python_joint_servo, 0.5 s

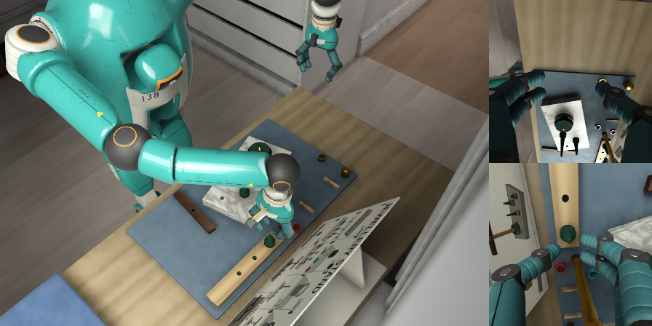R joints 89 22 -65 45 80 -90 -140, 585 -67 96, -9 0 -100, -100 0 9, 23, tips 0 -20 146, 12 20 147, -12 19 147. L joints 88 92 -73 118 -80 83 46, 399 336 222, 0 0 -100, 100 1 0, 59, tips 0 39 145, 12 -38 146, -12 -38 147. Torso joints 468. Base. Camera 915 -479 980, -45 45 -77, 73 69 -2
right.servo_j([1.546, 0.383, -1.135, 0.791, 1.397, -1.575, -2.447])
right.gripper.move(0.023)
right.move_thumb(0.000, -0.020, 0.146)
right.move_index(0.012, 0.020, 0.147)
right.move_middle(-0.012, 0.019, 0.147)
left.servo_j([1.539, 1.609, -1.280, 2.055, -1.390, 1.449, 0.806])
left.gripper.move(0.059)
left.move_thumb(0.000, 0.039, 0.145)
left.move_index(0.012, -0.038, 0.146)
left.move_middle(-0.012, -0.038, 0.147)
torso.move(0.468)
base.move(0.000, 0.000, 0.000)

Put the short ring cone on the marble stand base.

right.servo_j([1.538, 0.375, -1.139, 0.783, 1.387, -1.560, -2.451])
right.move_thumb(0.000, -0.021, 0.146)
left.gripper.move(0.060)
left.move_thumb(0.000, 0.038, 0.145)
left.move_middle(-0.012, -0.039, 0.147)
